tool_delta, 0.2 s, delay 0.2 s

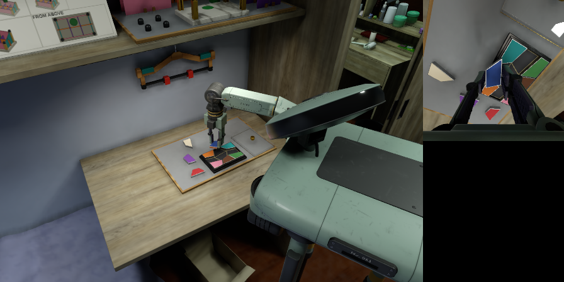R 2 866 1055, 1 100 0, 87 0 -49, 32. Base. Camera 943, -1 63 77, 100 2 0

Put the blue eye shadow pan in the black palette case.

R441519501499499573494 B500500500
